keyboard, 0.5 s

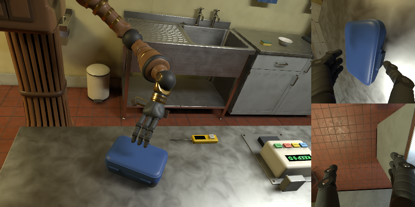R -699 486 347, 0 100 0, 99 0 16, 126, tips 0 -75 145, 23 74 147, 0 74 147, -23 74 147. L 46 599 566, -23 78 -59, 25 63 74, 102, tips 0 60 145, 23 -59 147, 0 -59 147, -23 -59 147. Camera 699, 9 60 79, 99 -15 0

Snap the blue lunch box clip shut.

L> d9 r82 w26 z14 thumb 0 6 0 index 0 -6 0 middle 0 -6 0 ring 0 -6 0
